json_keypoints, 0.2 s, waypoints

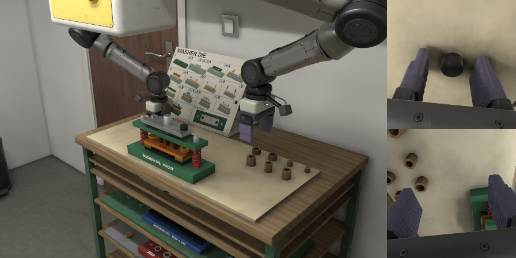R 252 -284 180, 0 0 -100, -100 0 0, 80. L 340 221 32, 0 0 -100, 100 0 0, 50. Base. Camera -620 -875 635, 66 64 -39, 69 -73 -1
{"right": {"points": [252.0, -283.9, 299.9, 302.1, -284.3, 179.9, 202.2, -283.9, 179.8]}, "left": {"points": [340.1, 221.3, 151.6, 374.7, 221.0, 31.5, 304.8, 221.3, 31.7]}, "base": [0.0, 0.0, 0.000]}

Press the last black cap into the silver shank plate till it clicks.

{"right": {"points": [252.1, -284.0, 299.9, 302.2, -284.3, 180.0, 202.3, -283.9, 179.8]}, "left": {"points": [340.1, 222.0, 148.8, 374.9, 221.8, 28.8, 305.0, 222.1, 28.9]}, "base": [0.0, -0.1, 0.000]}
